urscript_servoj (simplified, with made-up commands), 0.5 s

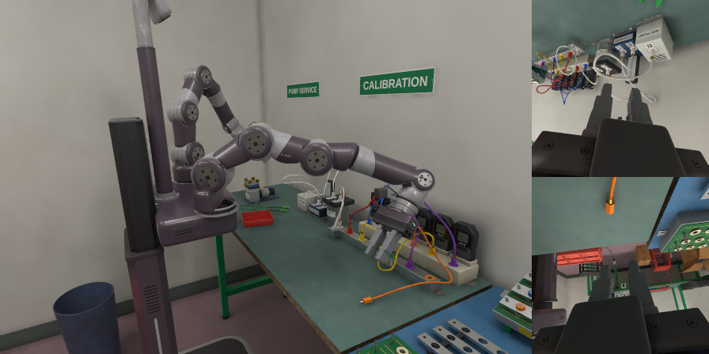R joints 32 57 38 18 155 -102 144, 381 -496 136, -67 -7 -74, 10 -99 0, 23. L joints 33 0 25 121 -108 -47 -133, 416 231 263, 54 -48 -69, 67 74 0, 23. Torso joints 711. Base. Camera -150 -1024 533, 40 88 -25, 91 -42 -5
right: servoj([0.5557, 0.9957, 0.6566, 0.3078, 2.7051, -1.7875, 2.5209])
right: rq_move(193)
left: servoj([0.5705, -0.0050, 0.4362, 2.1103, -1.8893, -0.8244, -2.3134])
left: rq_move(192)
set_torso([0.711])
set_base([0.000, 0.000, 0.0000])

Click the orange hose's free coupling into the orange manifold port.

right: servoj([0.5408, 1.2175, 0.4793, 0.3262, 2.7186, -1.7362, 2.5601])
left: servoj([0.5707, -0.0042, 0.4308, 2.1129, -1.8913, -0.8253, -2.3109])
set_torso([0.710])
set_base([0.000, 0.000, -0.0001])
